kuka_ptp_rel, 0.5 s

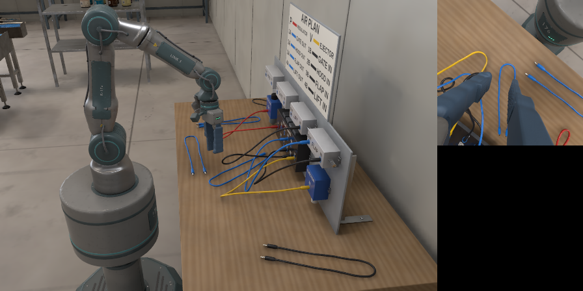R joints -9 0 128 -11 52 -12, 395 22 939, 4 -15 -99, -47 87 -15, 36. Torso joints 50. Base. Camera 414 -1222 1663, 0 87 -50, 100 -1 -1

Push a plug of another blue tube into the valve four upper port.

PTP_REL {A1 -0.78, A2 8.13, A3 4.24, A4 -4.22, A5 -12.00, A6 3.71}
